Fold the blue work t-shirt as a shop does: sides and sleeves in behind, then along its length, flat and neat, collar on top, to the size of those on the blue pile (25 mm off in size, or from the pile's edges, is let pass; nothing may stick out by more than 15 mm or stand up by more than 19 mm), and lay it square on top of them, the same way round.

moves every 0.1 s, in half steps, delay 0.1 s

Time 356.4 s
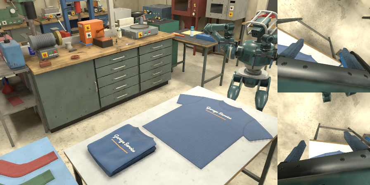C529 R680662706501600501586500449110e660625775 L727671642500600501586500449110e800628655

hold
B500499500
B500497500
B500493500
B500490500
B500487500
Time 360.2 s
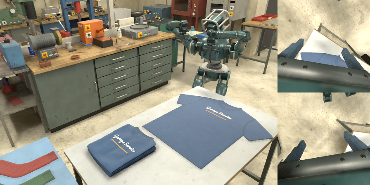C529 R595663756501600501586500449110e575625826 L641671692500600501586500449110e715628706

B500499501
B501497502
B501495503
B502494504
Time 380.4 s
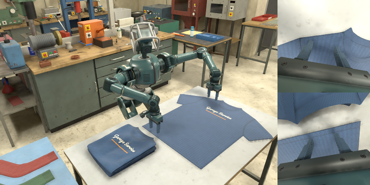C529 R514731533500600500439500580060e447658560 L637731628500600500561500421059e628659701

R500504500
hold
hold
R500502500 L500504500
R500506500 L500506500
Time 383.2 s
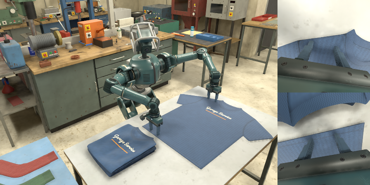C529 R514735533500600500439500579054e447659559 L637734628500600500561500421054e629660700

hold
R500504500500500500493 L500504500500500500493
hold
hold
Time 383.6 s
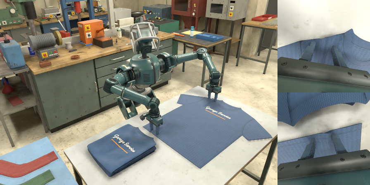C529 R514735533500600500439500579047e448659559 L637734628500600500561500421047e629660701

hold
R500504498500500500495 L500502500500500500495
hold
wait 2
R500504500500500500493 L502504500500500500493
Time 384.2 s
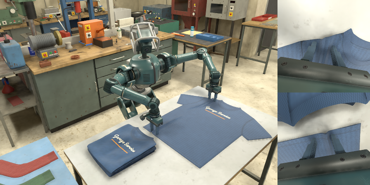C529 R514735533500600500439500579042e448659559 L637734628500600500561500421042e629660701

hold
hold
hold
R500504500500500500494 L500502500500500500494
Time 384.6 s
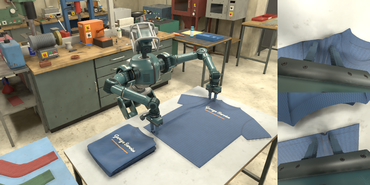C529 R514735533500600500439500579035e448659559 L637734628500600500561500421035e629660701

hold
hold
hold
R498504500500500500494 L500504500502500500494
hold
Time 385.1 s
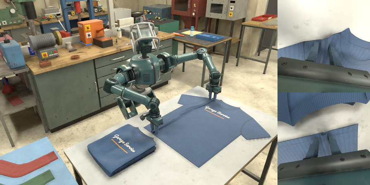C529 R514735533500600500439500579025e447659559 L637734628500600500561500421025e629660700

hold
R500504498
R500504498500500500494 L500502500500500500494
hold
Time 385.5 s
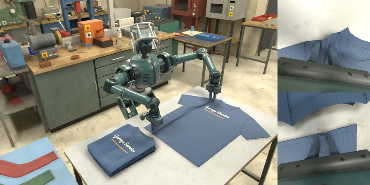C529 R514734533500600500439500579018e447659560 L637734628500600500561500420018e629660700

hold
hold
R498504500500500502493 L502504500500500500493
hold
hold
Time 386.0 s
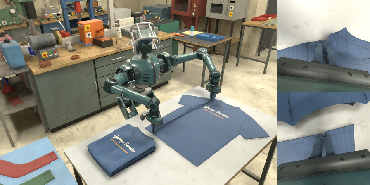C529 R514734533500600500439500579011e448659560 L637734628500600500561500420011e629660700

hold
R500504500502500500497 L500502500500500500497
R500504500502500500504 L500502500500500500504
R498504500500500500509 L500504502500500500509
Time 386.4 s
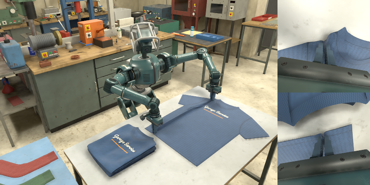C529 R514734533500600500439500579007e448659559 L637734628500600500561499420007e629660700

R498504500500500500490
L500502500500500502490
hold
hold
